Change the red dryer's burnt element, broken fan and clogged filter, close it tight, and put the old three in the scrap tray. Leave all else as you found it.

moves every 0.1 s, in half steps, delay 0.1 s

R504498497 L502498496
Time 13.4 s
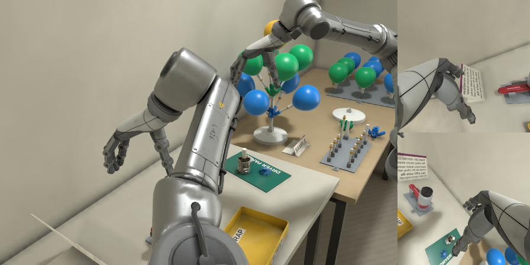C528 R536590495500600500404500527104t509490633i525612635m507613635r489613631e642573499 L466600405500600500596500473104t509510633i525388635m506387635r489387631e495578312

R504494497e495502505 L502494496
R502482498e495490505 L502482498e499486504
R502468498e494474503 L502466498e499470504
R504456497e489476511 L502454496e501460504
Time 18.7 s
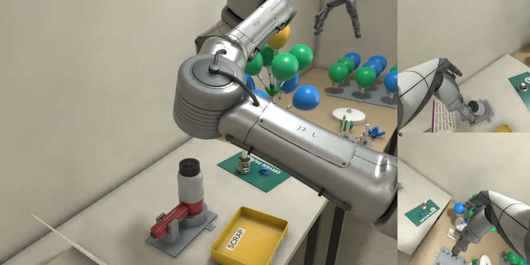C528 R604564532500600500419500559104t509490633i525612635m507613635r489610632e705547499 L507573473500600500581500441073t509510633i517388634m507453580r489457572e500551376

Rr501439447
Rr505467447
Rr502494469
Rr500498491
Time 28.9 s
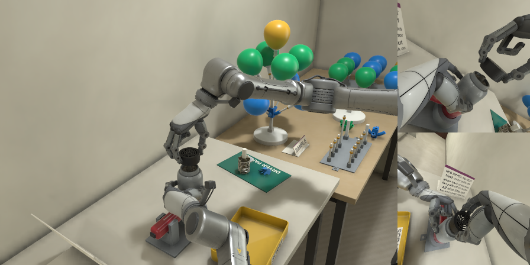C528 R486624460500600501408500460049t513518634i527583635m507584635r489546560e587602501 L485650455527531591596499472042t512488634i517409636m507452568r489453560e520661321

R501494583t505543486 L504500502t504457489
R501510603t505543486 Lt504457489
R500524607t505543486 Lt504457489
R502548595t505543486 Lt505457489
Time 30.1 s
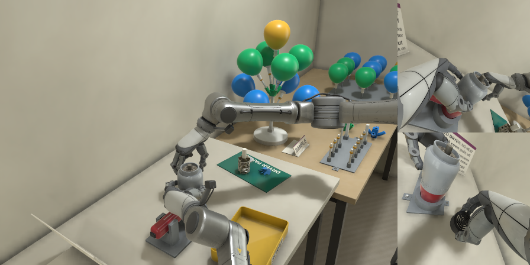C528 R486665492501600500408501460049t513518634i527583635m507584635r489546560e595618502 L485650455527531591596499472042t512488634i517409636m507452568r489453560e520661321

R502560498t505543486 Lt505457489
R502544498t505543486 Lt505457489
R502532500t505543486 Lt505457489
R502516500t505543486 Lt505457489
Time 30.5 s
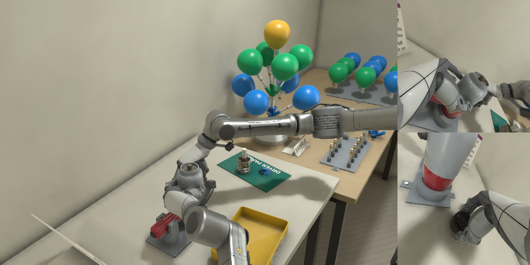C528 R486678492500600500408501460049t513518634i527583635m507584635r489546560e596625499 L485650455527531591596499472042t512488634i517409636m507452568r489453560e520661321

Rt505543486 Lt505457489
Rt505543486 Lt505457489
Rt505543486 Lt505457489
Rt504533492i497483497m500484496 Lt503467494i502534494
Rt501512498i499494499m500494499 Lt501489499i500512499
Rt500499500i500501500m500501500 Lt500501500i500499500
hold
Ri500501500 Lt500501500i501500500
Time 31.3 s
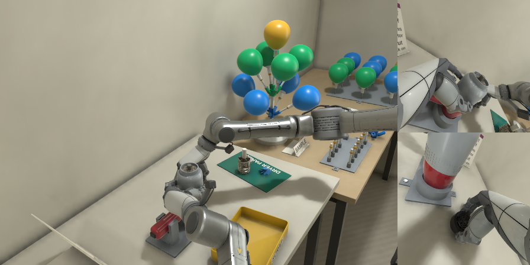C528 R486679492500600500408500460053t513516634i527584635m507585635r489546560e596626498 L485650455527531591596499472044t512490634i517406635m507452568r489453560e520661321

Rt500501500m500501500
Rt500498500i500503500m500503500 Lt500502500i500498500
Rt499494500i500507500m500507500r500499503 Lt499508500i500494500m500501504r500501503
Rt499491500i499510500m500510500r500498506 Lt498511500i499490500m500501506r500503506
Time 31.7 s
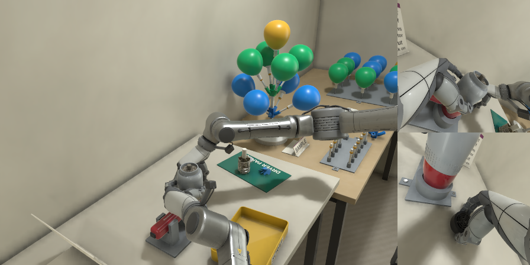C528 R486679492500600500408500460059t512513634i527588635m507589635r489546561e596626498 L485650455527531591596500472049t511493634i517403635m507452569r489453561e520661321

Rt499495500i499506500m500506500r500497507 Lt499508500i499493500m500500506r500503507
Ri499501500m500502500r500498507 Li499498500m500500507r500502507
Rt500501500m500498500r500499505 L502498498t500499500i500502500m500500506r500501505
Lt500499500i500502500m500501505
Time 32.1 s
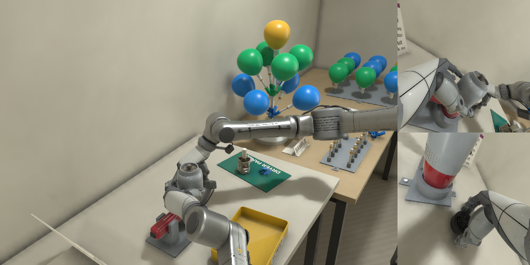C528 R486679492500600500408500460069t512508634i526593635m507595635r489543569e596626498 L485650455527531591596500471059t510500634i516397635m507453578r489457570e520661321

Rm500498500r500500502
R502496498 L501498496m500500501r500500501
R502486498 L497496479
R502474498 L491492459
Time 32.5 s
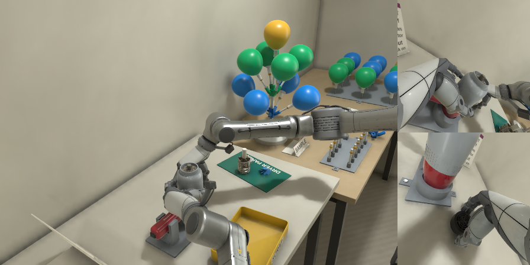C528 R486679492500600500408500460068t512509634i526593635m507593635r489543571e596626498 L485650455527531591596500471057t510499634i516398635m507453580r489457571e520661321

R502468498 L482490435498500502500e486470438
R502472498 L478488421e484458423
R502482500 L477488414498500502500
L476488418
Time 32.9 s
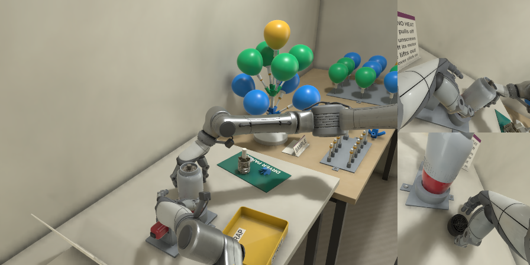C528 R486674492500600500408500460068t512509634i526593635m507593635r489543571e596624500 L481648440527532591596500472058t510499634i516398635m507453580r489457571e518655308

R504498501 L482488433498500500500
L488490452498500500500
L495494475
hold
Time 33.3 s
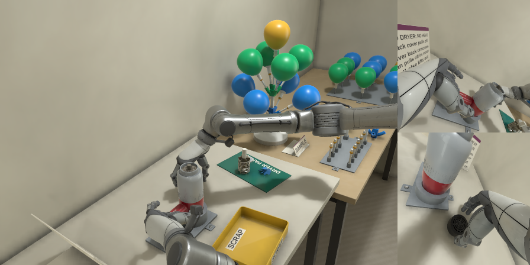C528 R486673492500600500408500460068t512509634i526593635m507593635r489543571e596624500 L477647427526534590596500472058t510499634i516398635m507453580r489457571e518647293

hold
hold
hold
R502478500t500501500i500498500m500498500 Li500502500
R502454500t501505500i500495500m500495500 Lt501496500i500505500
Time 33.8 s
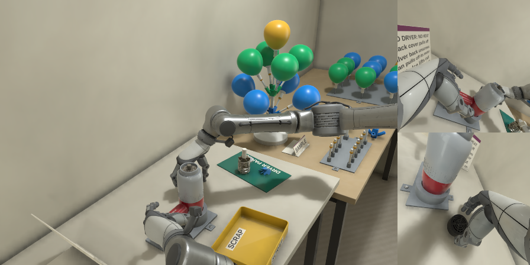C528 R486672492500600500408500460067t512509634i526592635m507592635r489543571e596623500 L477647427527534590596500472057t510499634i516399635m507453580r489457571e518647293

R502424500t501508500i500492500m500492500 Lt501493500i500508500
R504406499t502510500i500490500m500490500 Lt502490500i500510500
R502392498t502511500i500489500m500489500 Lt502490500i500511500
R502390498t502510500i500489500m500489500 Lt502490500i500511500
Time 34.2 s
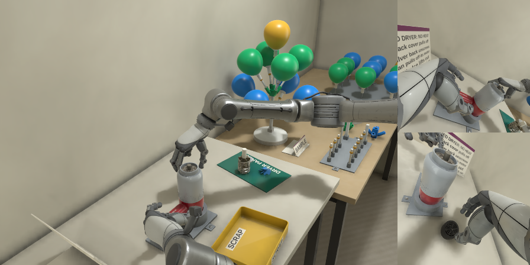C528 R486656492500600501408500460049t513518634i526583635m507583635r489543571e595617503 L477647427527533590596500472044t512491634i516408635m507453580r489457571e518647293

R504390488t502509500i500489500m500489500e487438510 Lt502492500i500505500
R503394474t501509500i500489500m500489500 Lt501498500i500504500
R503410448t502509500i500495500m500495500 Lt500499500
R504430424t501508500i500495500m500495500 Lt500499500
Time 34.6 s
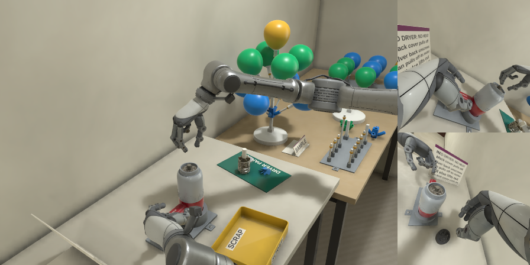C528 R486632486500600501408500460021t515531634i526568636m507568636r489543571e593603505 L477647427527533590596500472032t513483634i517417635m507453580r489457571e518647293

R502452405t500507498i499494499m500495498r500501499
R503472398t500499500i500498500m500498500r500501500 Lt500493499i500509499m500500499r500500499
R502494405t500500501i500499500m500499500 Lt500499500i499500500m500500501r500499500
R504512422t500509498i499496499m500496499r500500499 Li500498500r500500501
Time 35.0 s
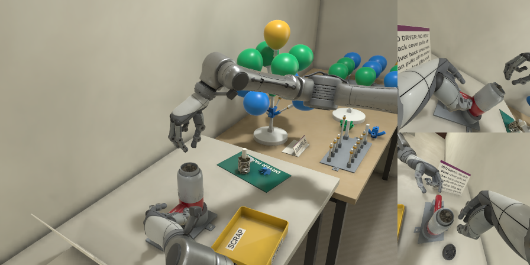C528 R486625465500600501408500460015t516534634i526565635m507565635r489544571e588602501 L477647427527533590596500472025t514479634i516422635m507453580r489457571e518647293

R504528454t503525491i498487496m499488495r500500497 Lm500500501r500500501
R504532484t500501500i500501500m500501500r500499500 Lt500501500
R504520501t498491503
Rr500500502
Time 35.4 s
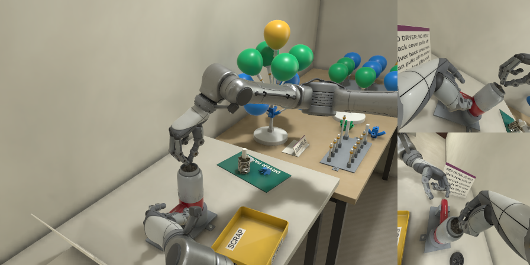C528 R486630459500600501408501460000t518545632i525561634m506560633r489543570e587606500 L477647427527534590596500472030t513481634i516418635m507453581r489457572e518647293

hold
hold
R502498500
hold
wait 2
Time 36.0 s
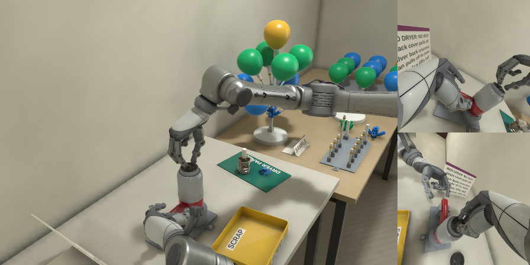C528 R486631459500600500408500460013t516536634i525565635m507565635r489544571e587606500 L477647427527534590596500472030t513481634i516418635m507453581r489457572e518647293

R504504501
R504512501
R504518501
R502516500
R502510500
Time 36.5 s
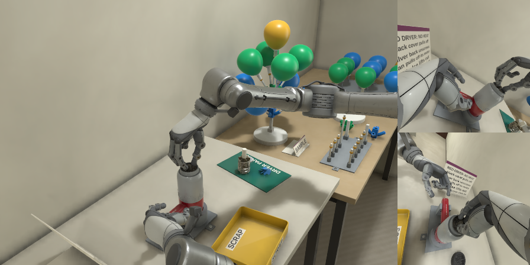C528 R486634459500600500408500460012t516536634i525565635m507565635r489544571e588608500 L477647427527534590596500472030t513481634i516418635m507453581r489457572e518647293

Rm500501501
hold
Rm500502502
Rt500502500m500501502
Rt501506500i501497501m500497501
Rm500497501
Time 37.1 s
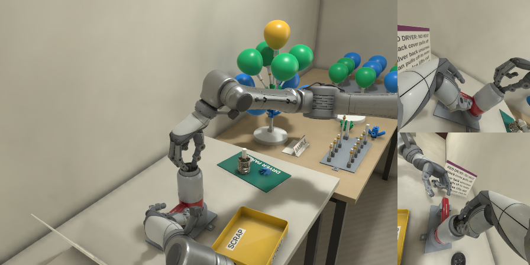C528 R486634459499600500408500460012t516536634i525564635m507564634r489544571e588608500 L477647427527533590596500472030t513481634i516418635m507453581r489457572e518647293

Rt500500499i500496500m500496500
Rt500499499i500494500m500495500
Ri500494500m500495500
R504500501t500501500i500499500m501500500
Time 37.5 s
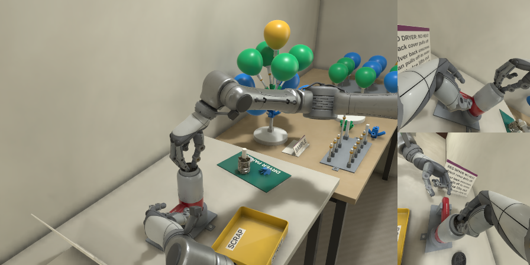C528 R486635459500600500408500460006t516537634i526559636m507558635r489544571e588609500 L477647427527533590596500472030t513481634i516418635m507453581r489457572e518647293

Rt501508498i499500498m500499498r500500499
Rt502514496i499498498m500497498r500500497
Rt502515495i498494497m499494497
R502496500t501513496r500500497
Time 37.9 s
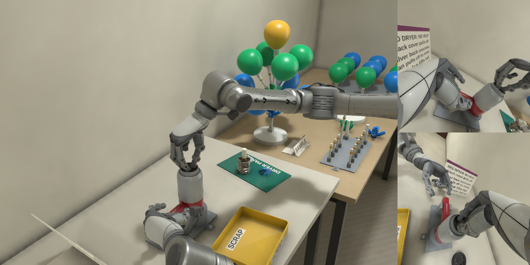C528 R486635459500600500408500460004t517539634i526559635m507559635r489544570e588609500 L477647427527534590596500472030t513481634i516418635m507453581r489457572e518647293

R502480500t501513496i498493498r500500497
R504458501t501512496r500500497
R508434497500496502500t501512496r500500497
R519424490500494502500t501512496i498492497r500501497
